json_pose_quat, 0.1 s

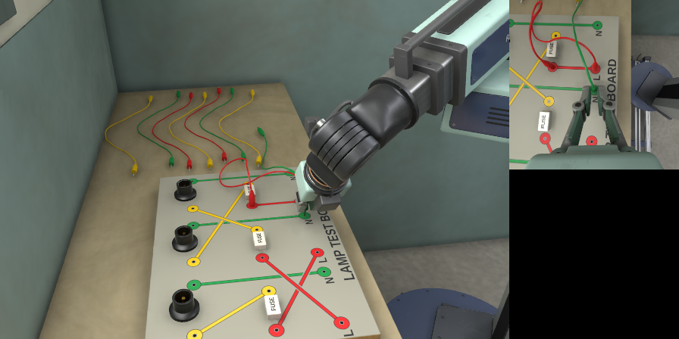R 335 333 39, 35 -45 -82, -79 -61 0, 10. Base. Camera 119 967 528, 38 -76 -53, -90 -44 -2
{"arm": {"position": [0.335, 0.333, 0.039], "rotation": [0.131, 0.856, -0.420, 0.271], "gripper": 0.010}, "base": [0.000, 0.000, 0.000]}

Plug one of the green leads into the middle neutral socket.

{"arm": {"position": [0.334, 0.333, 0.034], "gripper": 0.000}}
